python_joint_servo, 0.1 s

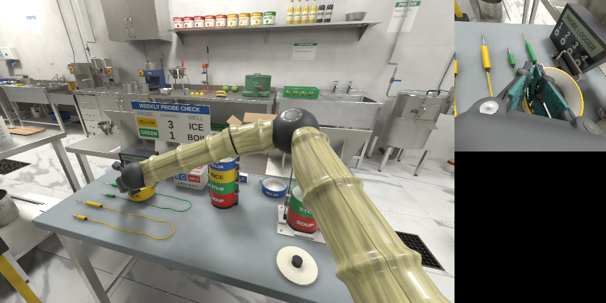R joints 111 4 67 94 52 40 81, 801 339 73, 63 51 -59, 63 -78 0, 5. Torso joints 451. Head -6 26. Camera 143 -9 530, 89 -9 -44, -10 -99 0
arm.servo_j([1.940, 0.064, 1.173, 1.646, 0.904, 0.705, 1.412])
arm.gripper.move(0.005)
torso.move(0.451)
head.move(-0.104, 0.453)

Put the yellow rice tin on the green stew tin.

arm.servo_j([1.982, 0.098, 1.186, 1.700, 0.933, 0.729, 1.416])
arm.gripper.move(0.000)
